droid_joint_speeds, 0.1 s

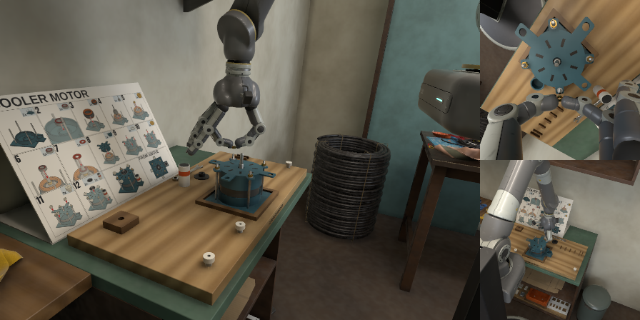R joints 10 39 0 113 -8 33 -49, 548 -84 144, 0 0 -100, 86 51 0, 4, tips 0 -15 158, 30 109 170, 0 12 160, -30 106 170. Torso joints 884. Camera 305 635 379, 28 -90 -34, -95 -32 6

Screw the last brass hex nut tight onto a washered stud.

[-0.01, 0.09, 0.00, -0.03, 0.02, -0.08, 0.04, 1.00, 0.000, 0.000, 0.000, 0.000, 0.000, 0.000, 0.000, 0.000, 0.000, 0.000, 0.000, 0.000, 0.000]
